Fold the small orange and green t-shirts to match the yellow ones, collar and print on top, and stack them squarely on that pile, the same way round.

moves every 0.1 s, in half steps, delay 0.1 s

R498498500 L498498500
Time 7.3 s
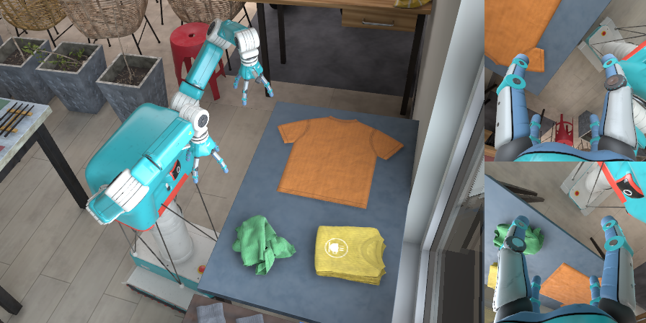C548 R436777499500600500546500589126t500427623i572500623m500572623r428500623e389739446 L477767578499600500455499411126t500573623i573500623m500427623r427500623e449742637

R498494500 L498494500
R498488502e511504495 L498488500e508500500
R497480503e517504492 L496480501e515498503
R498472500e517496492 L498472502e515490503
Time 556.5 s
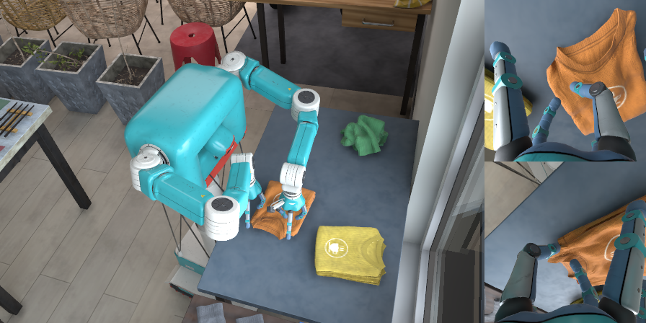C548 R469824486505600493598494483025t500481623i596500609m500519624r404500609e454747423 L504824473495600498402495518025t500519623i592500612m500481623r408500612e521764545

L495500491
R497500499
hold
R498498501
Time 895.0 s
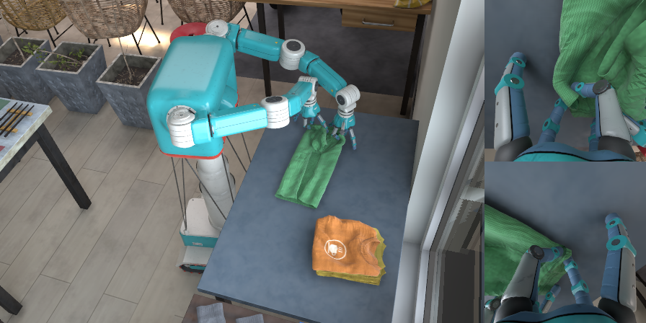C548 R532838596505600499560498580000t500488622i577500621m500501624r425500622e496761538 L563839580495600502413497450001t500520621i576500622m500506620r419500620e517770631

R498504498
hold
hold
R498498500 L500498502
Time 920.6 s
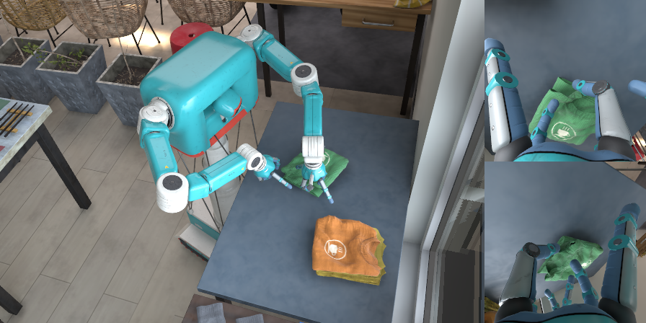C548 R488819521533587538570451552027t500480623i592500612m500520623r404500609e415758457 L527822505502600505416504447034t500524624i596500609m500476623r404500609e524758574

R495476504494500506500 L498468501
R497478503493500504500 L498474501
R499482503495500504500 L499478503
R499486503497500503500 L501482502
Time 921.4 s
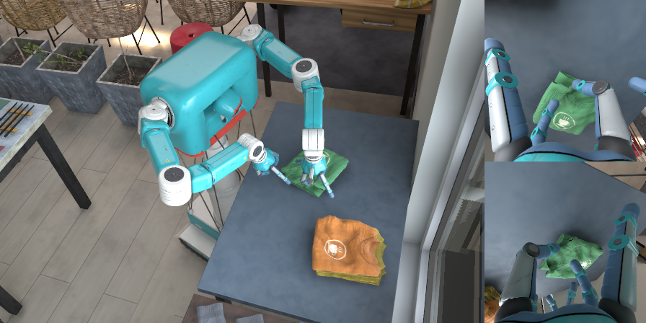C548 R487814521528590532572458555027t500480623i592500612m500520623r404500609e418752458 L527815505502600505416504447034t500524624i596500609m500476623r404500609e525754574

hold
hold
R499496503501502502500t500491501m500509500 L501498502500502500500t500508500m500492500
R499496503499506503500 L501498502500506500500
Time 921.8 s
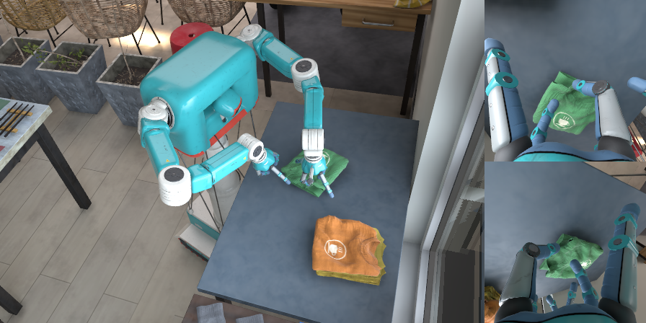C548 R487814521528590532573458555027t500480623i592500612m500520623r404500609e418752458 L527814505502600505415504447034t500524624i596500609m500476623r404500609e525753574

R499496503497512503500t500493500 L503498501499510503500
R499498503497514503500 L504496501499514503500
R501498504497518505500 L506496500499516503500
R502498508498522507500 L506498500501520502500
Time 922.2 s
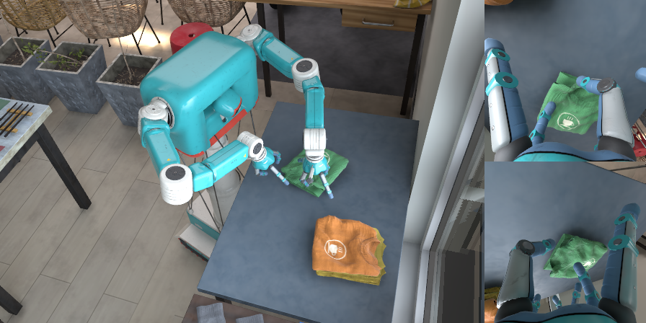C548 R488814521528592529578461549044t500471623i592500612m500529623r404500609e420751459 L528814505501600504411503454049t500532624i596500609m500469623r404500609e525754575

R503496510496526508500 L509498501501522502500
R504496511496526508500 L509496503499524503500
R507496515496528508500 L510496505499526504500
R507498517497528509500 L511498507499526504500
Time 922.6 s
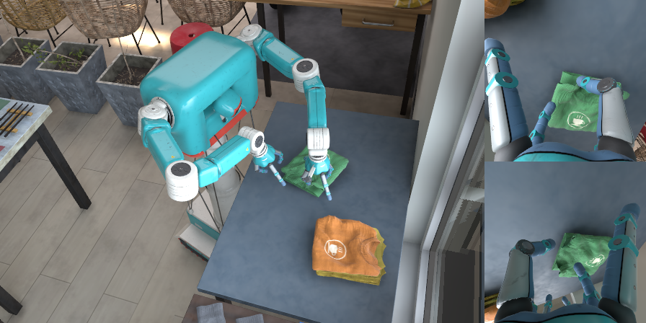C548 R489814523528594521588467534044t500471623i592500612m500529623r404500609e424750461 L530814505500600504405501470050t500532624i596500609m500469623r404500609e525754575

R508498518497528509500 L511498509499524504500
R510498520496528508500 L511498509499524503500
R511498522496528508500 L512498511499526503500
R512498524496528508500 L510498512501526504500
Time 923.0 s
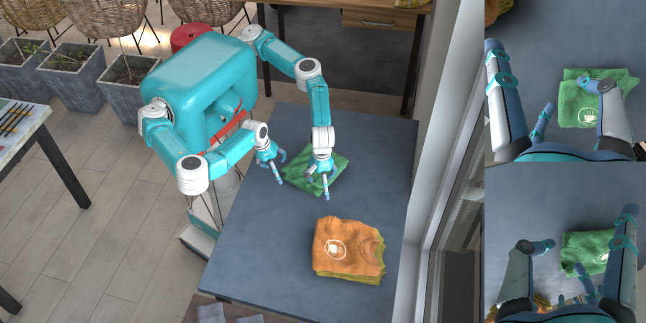C548 R491814527525596513595473515044t500471623i592500612m500529623r404500609e432749465 L532815507497600504401498488050t500532624i596500609m500469623r404500609e527755576

R514498525494528508500e543490530 L511498513501526504500
R514500525497528509500e544488534 L513498515499524504500
R517500526497528509500e539492532 L514496517499524503500
R517500528496528508500e543498535 L513498515499526503500
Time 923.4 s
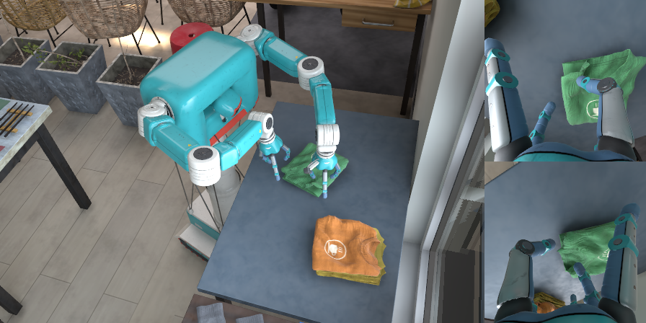C548 R494815531520598505598480495044t500471623i592500612m500529623r404500609e440747471 L535815510495600504400495507050t500532624i596500609m500469623r404500609e530755578

R517498528496526508500e539498536 L514498517499526504500
R517498528496526508500e537500538 L512498519499524504500
R520498529496528508500 L513498521499524503500
R522500529496528508500 L515500520501526502500
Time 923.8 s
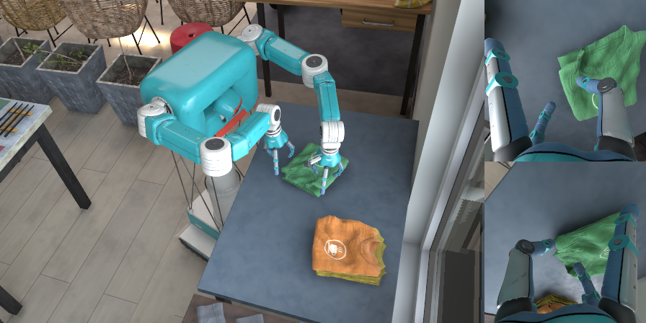C548 R498815537515599499596485476044t500471623i592500612m500529623r404500609e449747479 L538815513493600505404492526050t500532624i596500609m500469623r404500609e534755582

R522502531497528509500 L515500520501526504500
R522502531496524508500 L515500522499522504500
R528510529497514503500 L515510529499512503500
R532520528 L515522535500504500500
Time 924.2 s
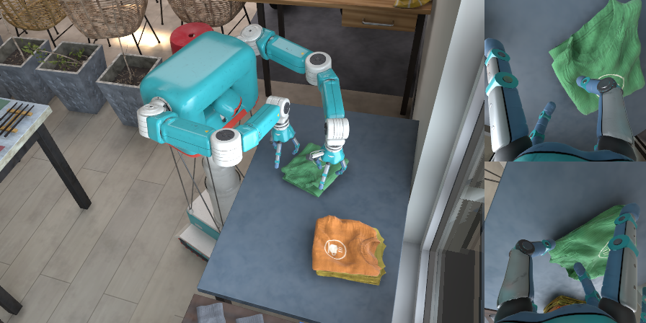C548 R503816543508599494590490458044t500471623i592500612m500529623r404500609e457748489 L542816518491599506410490542050t500532624i596500609m500469623r404500609e537756585

R534528527 L515528535
R533528523500500500500 L514526531
R526522517 L510522526
R517516514 L506514519
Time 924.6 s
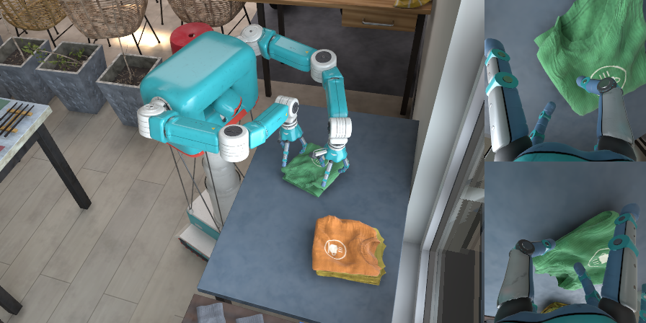C548 R511822548508599493590490457044t500471623i592500612m500529623r404500609e462752497 L545822525492599506410490543050t500532624i596500609m500469623r404500609e543758592

R509508508 L501506510
hold
hold
hold
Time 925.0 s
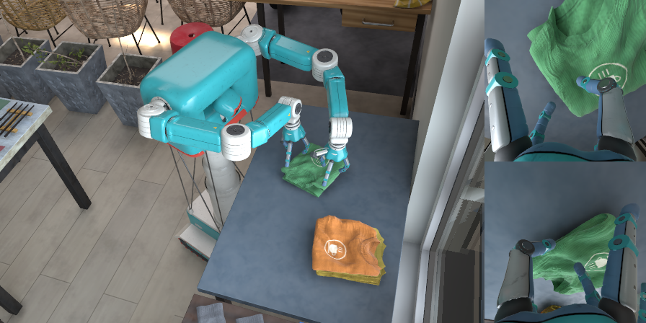C548 R513824549508599493590490458044t500471623i592500612m500529623r404500609e463754500 L546824527492599506410490543050t500532624i596500609m500469623r404500609e544759594

R498502501 L500504500t500503500m500497500
R498510501 L500510500
R500520500 L500518500
R502524499 L500524500
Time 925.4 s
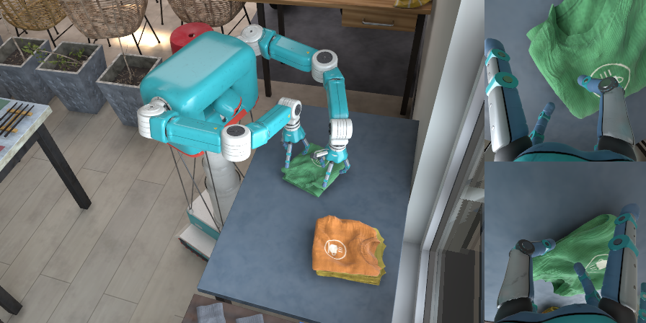C548 R513826549508599493590490458044t500471623i592500612m500529623r404500609e463755500 L546826526492599506410490543054t500534624i596500609m500466623r404500609e544760594

R500526500 L498528501
R500526500 L498526501
R500526500502500499500 L500524500
R500526500 L500524500
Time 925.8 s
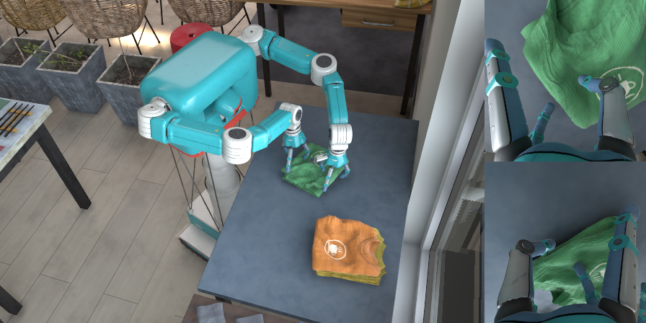C548 R513832549508599493590490457044t500471623i592500612m500529623r404500609e463759500 L546832526492599506410490543055t500535624i596500609m500466623r404500609e543764593

R500522500 L500522500
R500514500 L500514500
R500506500 L498506501
hold
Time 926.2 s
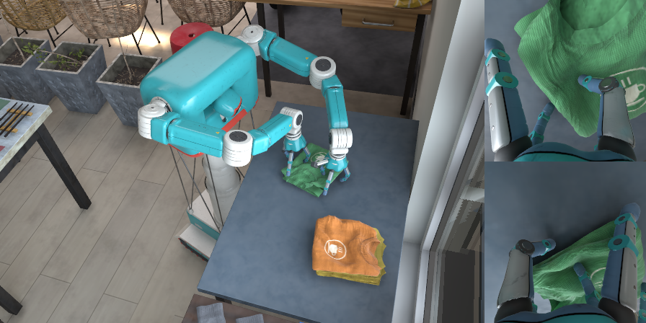C548 R513836549508599494590490457044t500471623i592500612m500529623r404500609e463762501 L546837526492599506410490543056t500535624i596500609m500466623r404500609e542766592

hold
hold
hold
R498498501 L499498503
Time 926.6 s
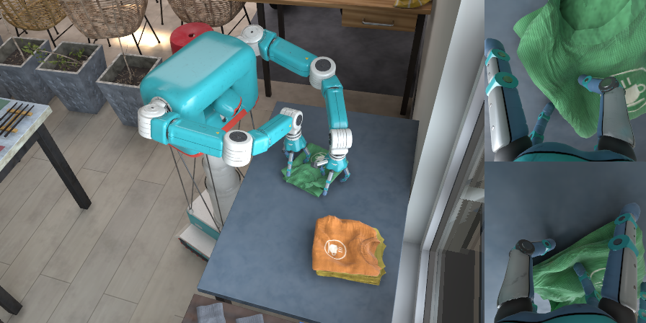C548 R514837549508599494590490457044t500471623i592500612m500529623r404500609e463762501 L546837526492599506410490543056t500535624i596500609m500466623r404500609e542767592

R498502501 L499502503t500500499
R500504500 L499506503
R500506500 L498506501
R498506501 L498506501
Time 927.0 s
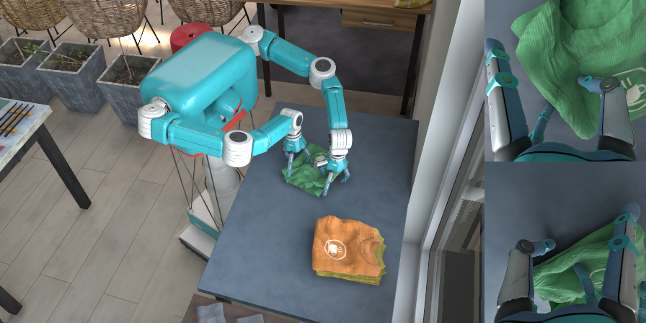C548 R514837549508599494590490457044t500471623i592500612m500529623r404500609e463763501 L546838526492599506410490543055t500535623i596500609m500466623r404500609e542767592

R498504501
L497506503m500499500
R498504501
Lt500500501
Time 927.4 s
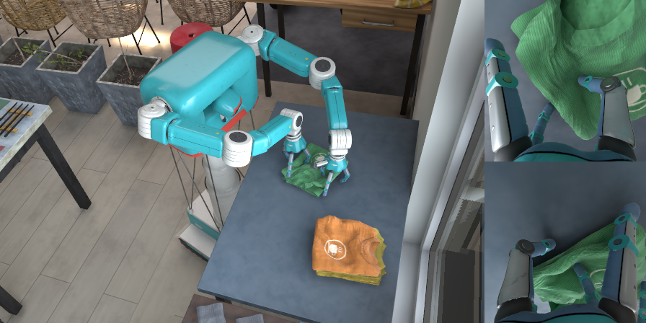C548 R514838549509599494590489457044t500471623i592500612m500528623r404500609e463763501 L546838526492600506410490543055t500535622i596500609m500466623r404500609e542767592

R498504501 L498506501m500499501
hold
hold
R498504501
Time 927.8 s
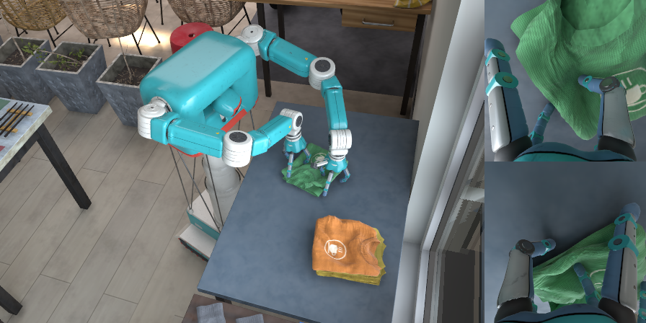C548 R514838549509599494590489457044t500471623i592500612m500528623r404500609e463763501 L546838526492600506410490543055t500535623i596500609m500466623r404500609e542767592

Rt500504500m500497501 Lt500496500m500503501
R500504500t500505500m500496501 L495506504t500495500m500504501
R502504499t500505500 L493506504t500495500
R501504497t500505500m500496500 L494506506t500495500m500505500
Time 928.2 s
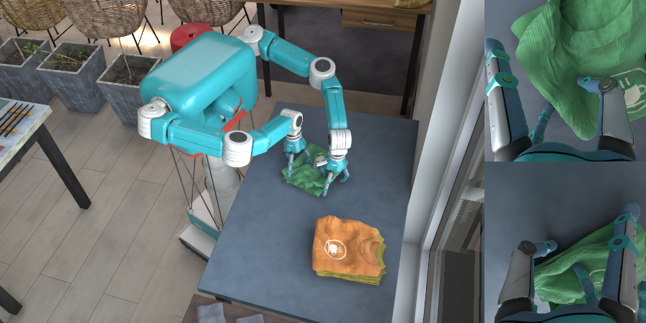C548 R514838548509599494590489457038t500475623i592500612m500527623r404500609e463763501 L546838526492600506410490543051t500532623i596500609m500467623r404500609e542767592

R499504498t500505500m500496500 L494506506t500495500m500505500
R499504498t500505500 L495506506t500495500m500505500
R501504497t500505500m500497501 L495506506t500495500m500505500
R501504497t500505500m500497501 L496506508t500495500m500505500
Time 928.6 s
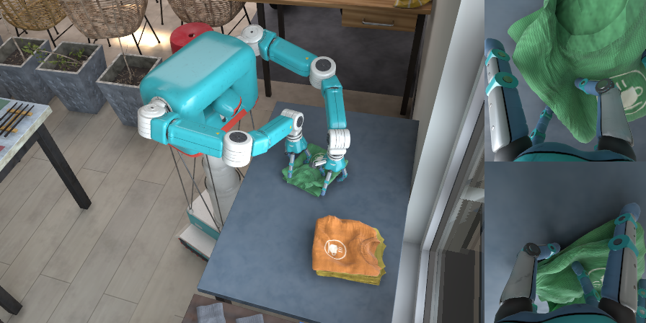C548 R515838548509599494590489458029t500481623i592500612m500524622r404500609e463763501 L545838527492599506410490543042t500528623i596500609m500472623r404500609e542767593

R501504497t500505500m500497501 L496504508t500495500m500505500
Rt500505500m500497501 L498504507t500496500m500505500
R501504497t500505500m500497501 L498504507t500496500m500505500
R501504496t500505500m500502501 L498504507t500496500m500505500
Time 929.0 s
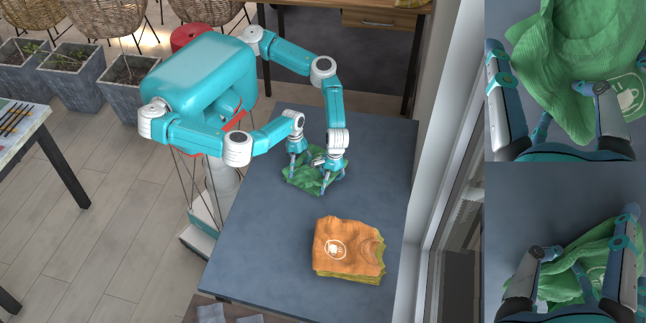C548 R516838547509599494590489458020t500487623i592500612m500520622r404500609e463763501 L544838528491599506410489543031t500523623i596500609m500478623r404500609e543767594

Rt500505500 L498506507t500496501m500505500
R499506498t500506500m500503501 Lt500496501m500506500
Rt500506499 Lt500496501m500506500
Rt500506499 L501508504t500501500m500506500
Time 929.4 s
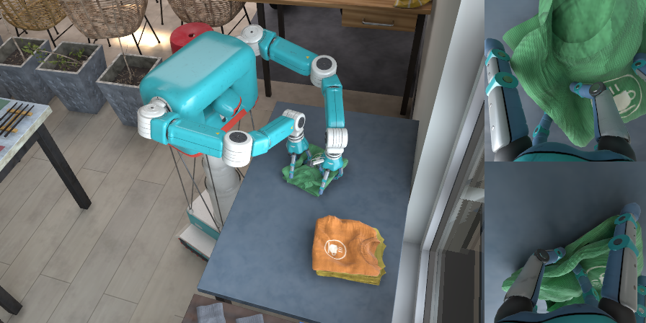C548 R516838547509599494590489458014t500492624i592500612m500519622r404500609e463764501 L543838528491599506410490543022t500518623i596500609m500483624r404500609e543767595

Rt500506499 Lm500506499
R499506498t500506500 L503508503m500507499
Rt500506499 Lm500506499
Rt500513491i503500498m500485494r501500501 L501506504m500506499
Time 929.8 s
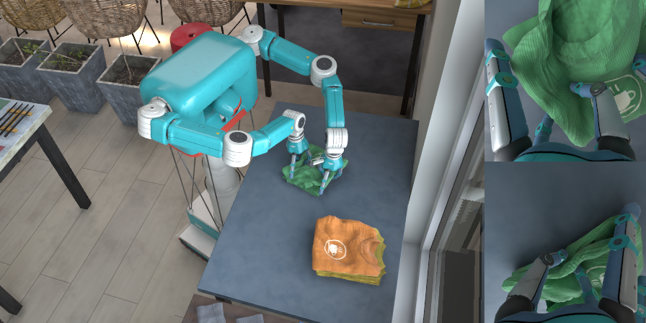C548 R516838547509599494590489458009t500497625i592500612m500520622r404500609e463764501 L543838528491599506410490543017t500519623i596500609m500489624r404500609e543767595

Rt500524480i501500500m500470481r503500503 Lm500506499
Rt500529472i497500502m500461469r506500505 Lm500506499
Rt500527474i494500505m500463471r507500505 Lm500506500
Ri494500504r506500504 Lm500507501
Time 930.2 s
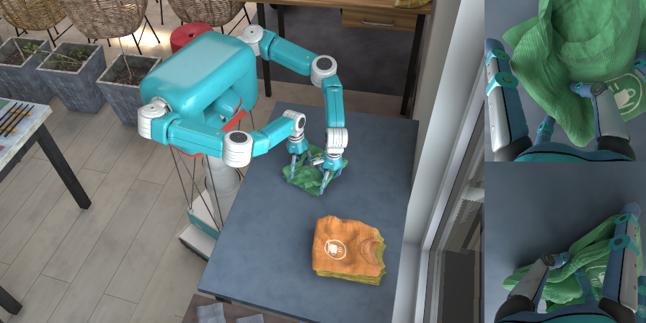C548 R516838547509599494590489457002t500501621i591500613m500517620r408500612e463764501 L543838528491599506410490543013t500520623i596500609m500493624r404500609e543767595

Ri497500502r505500504 Lm500508501
Ri498500502r506500504 Lt500497499m500510497
Ri495500503 Lt500484492i498500501m500523480r503500503
Ri496500502 Lt500473483i496500503m500535462r505500504
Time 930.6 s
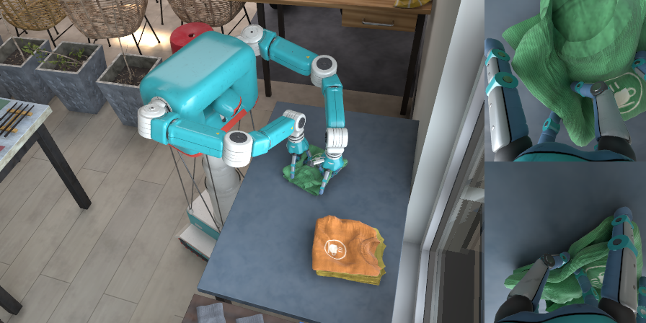C548 R516838547509599494590489457002t500501621i587500616m500517620r414500617e463764501 L543838528492599506410490543007t500520623i596500609m500499625r404500609e543767595

Ri499500501r505500503 Lt500470479i494500505m500536455r505500504
Rr505500503 Li495500504m500536457r505500504
Lt500473481i496500503r505500504
Li497500502r505500504
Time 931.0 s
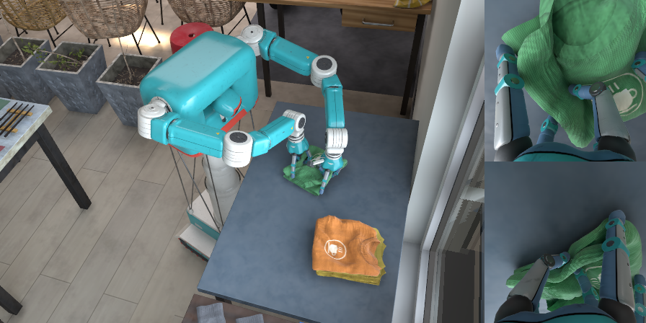C548 R516838547509599494590489457002t500501621i582500619m500517620r419500619e463764501 L543838528491599506410490543001t500516621i588500615m500501623r409500613e543767595

Lr506500504
Lr506500504
hold
Li501500499r505500503
